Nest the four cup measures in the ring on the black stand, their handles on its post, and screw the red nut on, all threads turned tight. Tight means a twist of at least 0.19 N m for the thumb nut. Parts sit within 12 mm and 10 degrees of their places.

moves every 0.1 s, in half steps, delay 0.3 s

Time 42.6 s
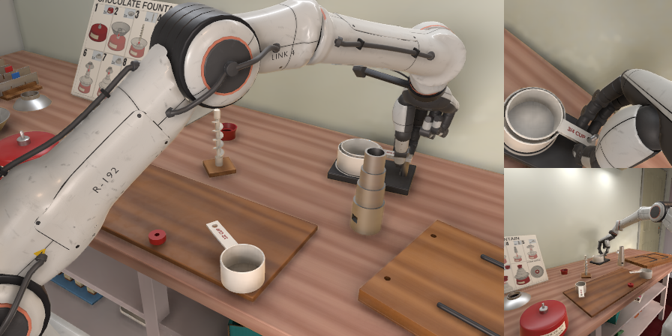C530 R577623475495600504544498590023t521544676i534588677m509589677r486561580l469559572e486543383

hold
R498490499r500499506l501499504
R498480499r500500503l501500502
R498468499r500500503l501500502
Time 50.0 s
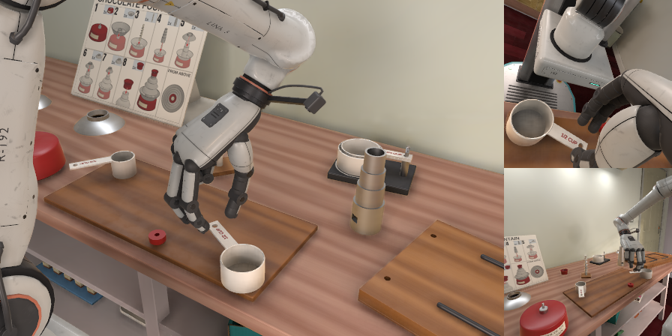C530 R484618414500600500413500450035t521538676i534595677m509595678r486557594l469555585e447513365

R499518497
R499512497
R501508498
R500506500
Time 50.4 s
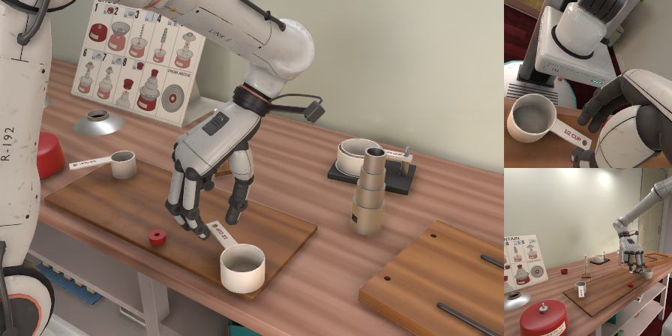C530 R484622414500600500413499450035t521538676i534595677m509595678r486557594l469555585e449514367

hold
hold
Rt500502500i500499500m500498500
Rt500504500i500497500m500496500
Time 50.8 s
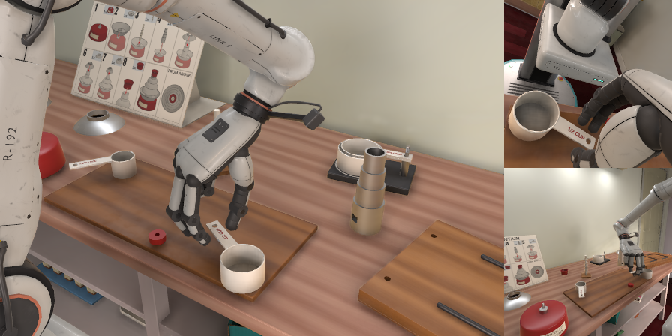C530 R484625414500600500413499450035t521538676i534595677m509595678r486557594l469555585e449514367

Rm500496500
Rt500503500i500497500m500496500
Rt500503500i500497500m500496500
Rm500496500
Rt500503500i500497500m500495500
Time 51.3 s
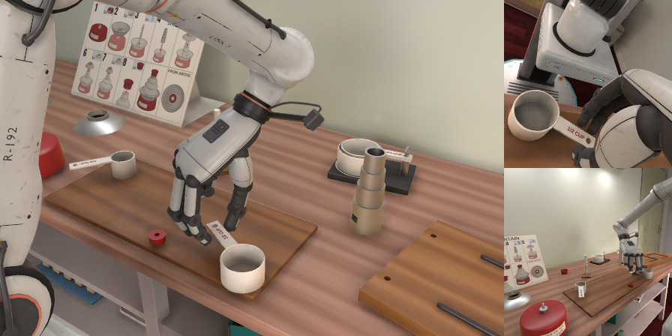C530 R484625414500600500413500450028t522542676i534592677m509591678r486557594l469555585e449514367

Rt500503500i500497500m500495500
Rt499500500i500497500m500495500
Rt500498500i500497501m500501500
R499500497i500497501
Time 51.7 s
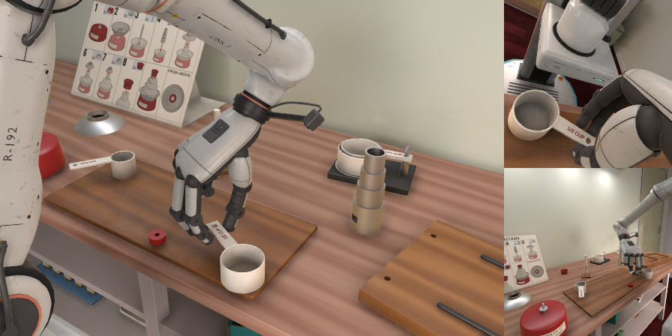C530 R484625414500600500413500450022t522544676i534589677m509586678r486557594l469555585e449514367

Ri500496500
Ri500494500
Rt500503499i500497499m500498499
Rt501511497i499496498m499495498r500500497l501501497
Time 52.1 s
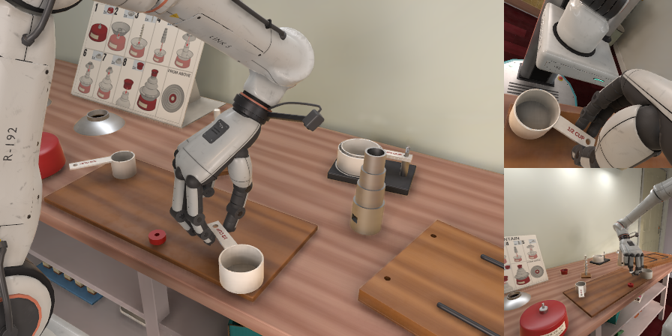C530 R484625414500600500413500450022t522542676i534585679m509586678r486557594l469555585e449514367

Rt501518495i498494497m499492497r500500496l501501496
R500498500t502519495i498492497m499492497r500500496
R500492500i498491497r500500496l501501496
R501482498t502516496r500500496
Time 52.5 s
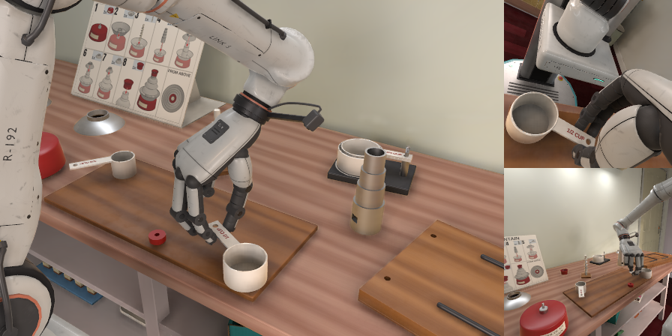C530 R484625414500600500413500450018t521544676i534583678m509585677r486557592l470556583e449514367

R499470497r500500496l501501497
R499460497r500501496l500501497
R500446500
R500442500m500493497r500501496l500501497
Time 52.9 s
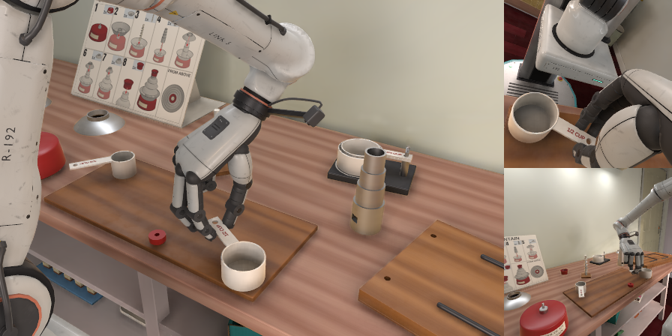C530 R484623414499600500413500450017t521545676i533583678m508584677r486557587l470557579e449514367

R500462500
R499488497r499501496l500501497
hold
hold
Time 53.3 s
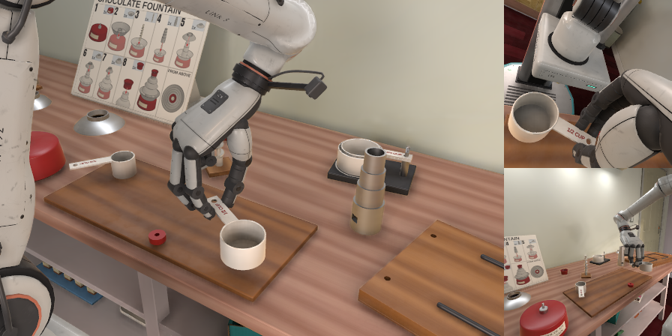C530 R484612414500600501413500450017t521545676i533583678m509584677r486558583l470558575e446512364

R502490501500488500500r500502499l500501499
R504478502500474500500
R504468502500462500500
R505462503500454500500
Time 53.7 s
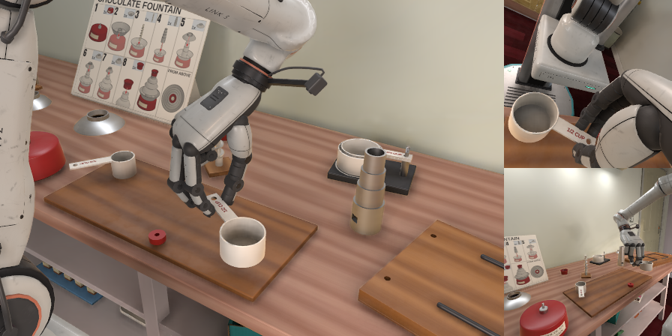C530 R484611414499600500414500449017t521545676i533583678m509584677r486559580l469559573e446512363

R509460505500450500500
R511458506498448499500
R511460506498450499500
R512458507498450499500
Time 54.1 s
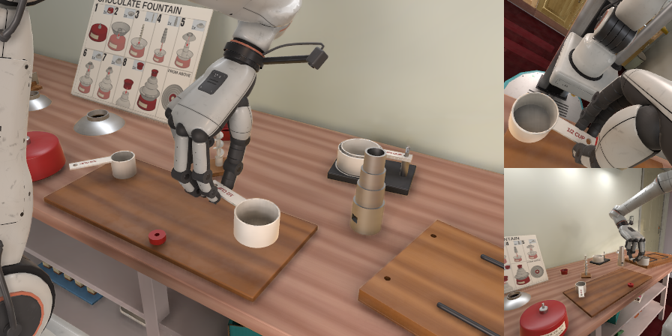C530 R485604415499600501433500426017t521545676i533583678m509584677r486560580l469560572e444512364

R516460509500450500500
R518462512501450498500
R522464514499450497500
R524464515499452497500
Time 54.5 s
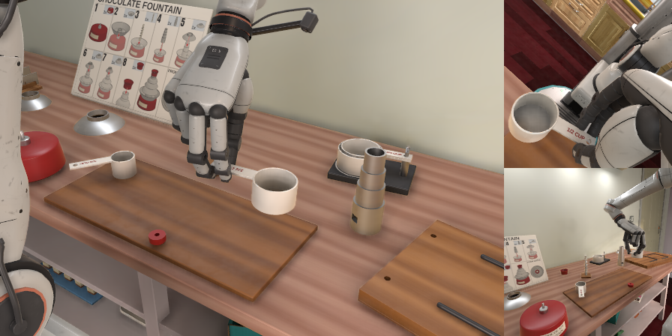C530 R488595416499600501466501406017t521545676i533583678m509584677r486560580l469560572e441511364

R526468514500452500500
R530470516500450500500
R534472521501450498500
R536474522501452498500
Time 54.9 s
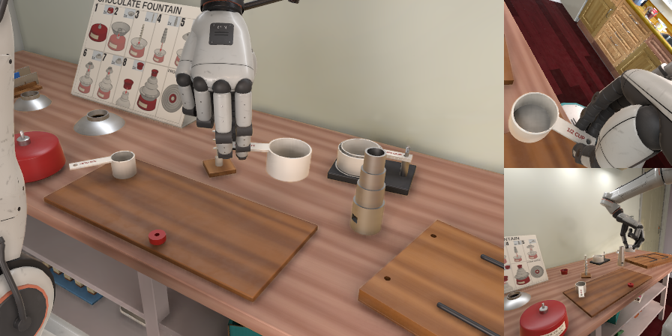C530 R493588420499600501502501400017t521545676i533583678m509584677r486560580l469560572e438511363

R540478524501452498500
R542482527501450498500
R546486529504450497500
R547488530504450497500
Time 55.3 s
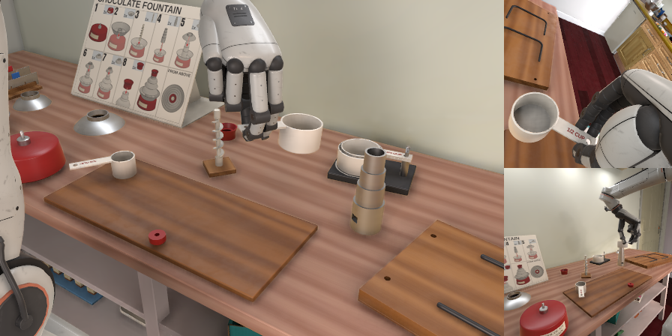C530 R500582424498600500539501408017t521545676i533583678m509584677r486560580l469560572e437510362

R550492529504450497500
R549496531505450498500t501516495r499501499
R551498532505450498500
R553496533505452498500
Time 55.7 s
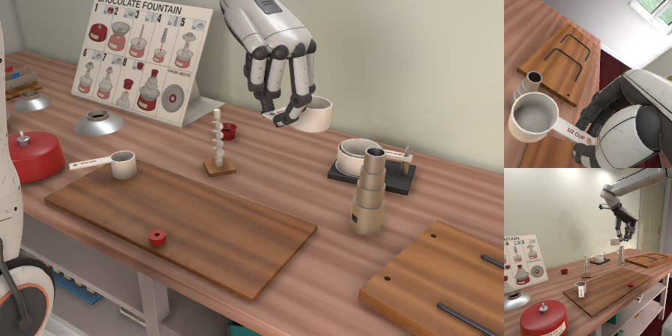C530 R510579431497600499571501429017t521545676i533583678m509584677r486560580l469560572e436510360

R554498534505452498500
R556498535505450498500
R557500533505450498500
R559500534506452497500
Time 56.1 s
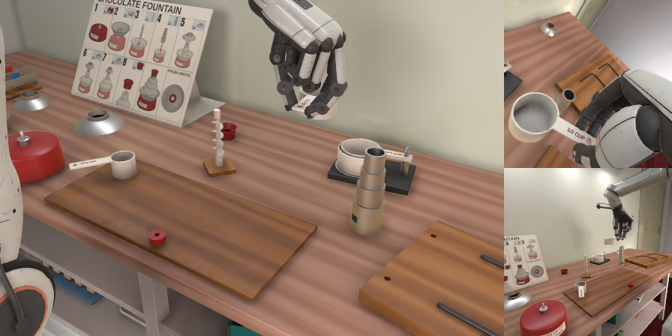C530 R522579438497600500592503460017t521545676i533583678m509584677r485561579l469560572e437510359

R558498536508452498500
R559498538507452499500
R565498540507452499500
R569500541507452499500
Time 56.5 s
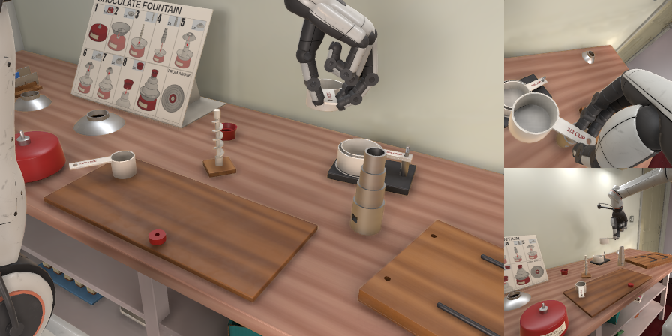C530 R534579446497600499600503497017t521545676i533583678m509584677r485561579l469560572e440510360

R572500543508452498500
R576502545508450498500
R577506546507450499500
R576514545507452499500
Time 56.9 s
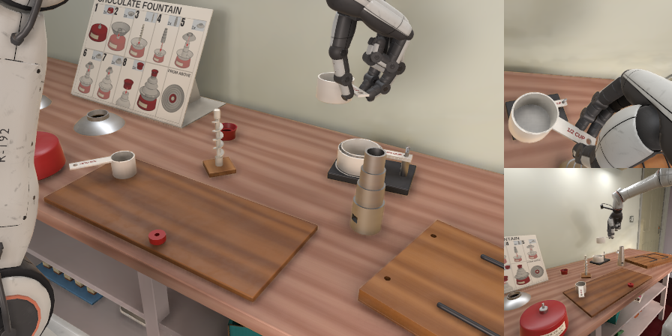C530 R548579455496600500594504534017t521545676i533583678m509584677r485561579l469560572e448513365

R574522544507452499500
R570532542509452500500
R566548538510454499500
R559564534510458499500
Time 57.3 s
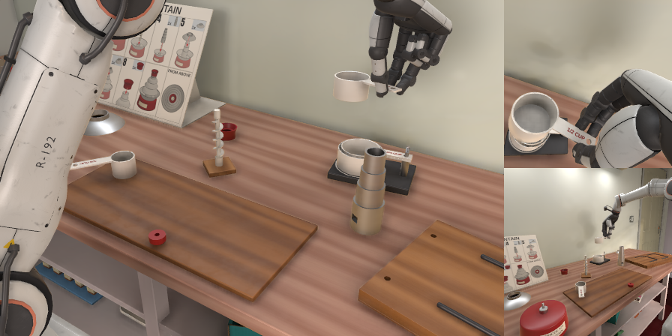C530 R564581465496600499575503566017t521545676i533583678m509584677r485561579l469560572e463521373

R544572528507468499500
R531574519506480501500
R517564511504490502500
R507546504
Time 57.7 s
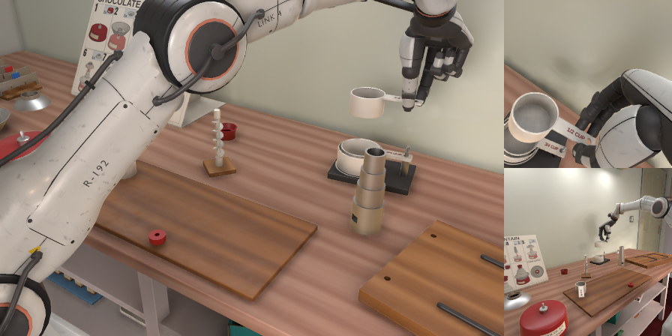C530 R578593473497600501548500588017t521545676i533583678m509584677r485561579l469560572e482538382

R502524501
hold
R498498499
R498498499502500501500
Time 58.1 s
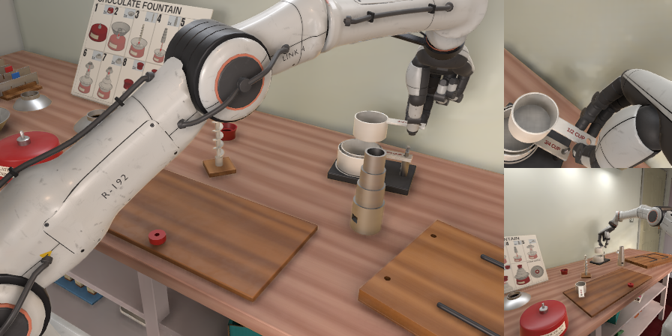C530 R581605476496600502542500591017t521545676i533583678m509584677r485561579l469560572e489548385

hold
R498498499
R492500498
R483506498502500501500
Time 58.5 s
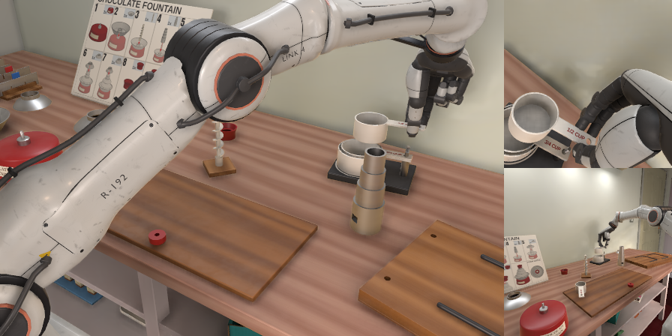C530 R581606476496600503542499591017t521545676i533583678m509584677r485561579l469560572e489548384

R480508496
R480510496502500501500
R486514497
R494518499
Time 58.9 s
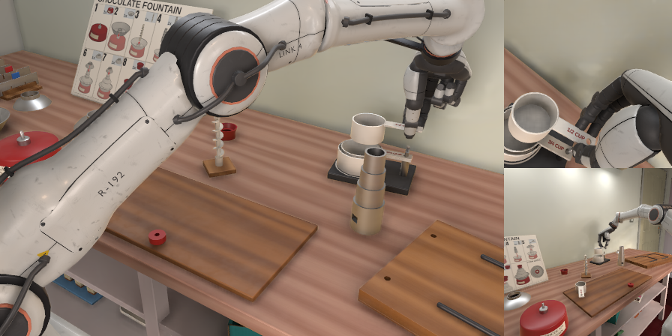C530 R579607476495600504542499591017t521545676i533583678m509584677r485561579l469560572e488546384

R498520499500498500500
R498520499
R498518499
R498512499
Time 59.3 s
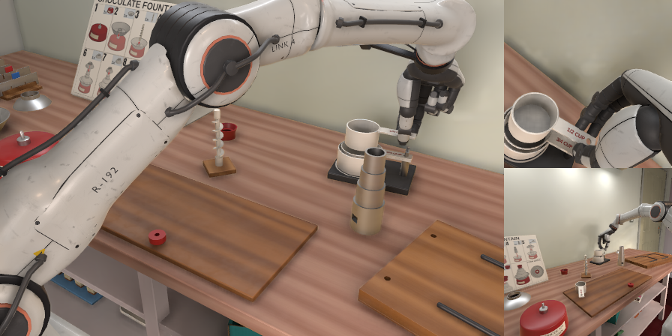C530 R577611476495600504542498591017t521545676i533583678m509584677r485561579l469560572e486543383

R498510499
R498510499
R498510499
R496510498
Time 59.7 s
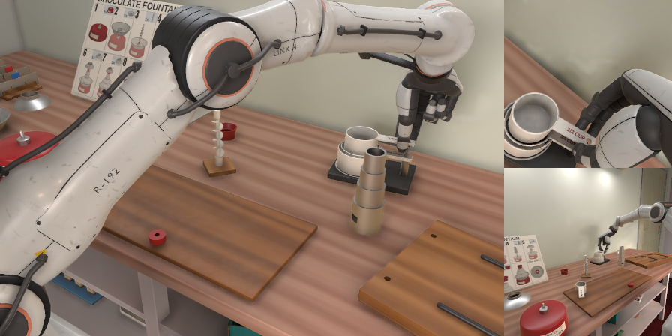C530 R577615476495600504541498591017t521545676i533583678m509584677r485561579l469560572e486543383

R496510498t500516496
R498512499
R498514499
R499514497
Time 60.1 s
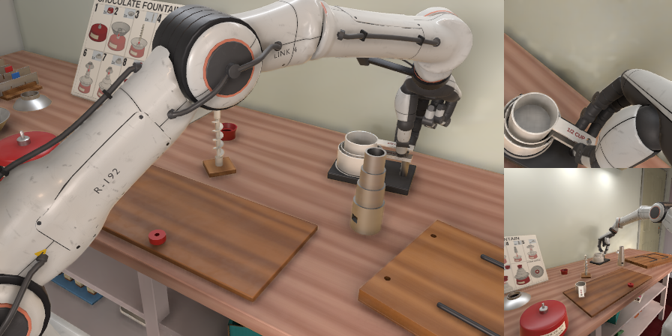C530 R577617476495600504541498591017t521545676i533583678m509584677r485561579l469560572e486544383

R499508497
R498504499t501514496i499493498
R498502499t500506498i500497499m500497499
Rt500499500i500501500m500501500
